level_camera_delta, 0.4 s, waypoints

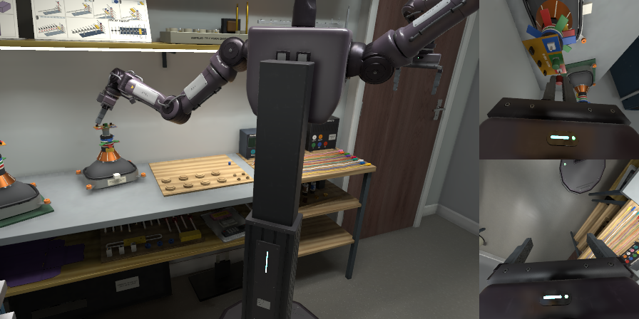R 616 155 1145, 0 100 0, -84 0 55, 110. L -600 363 1372, -47 86 -18, 35 0 -94, 13. Base. Camera 661, 1 36 93, 100 -3 0

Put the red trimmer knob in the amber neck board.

R500500500 L500506500500500500487 B500500500
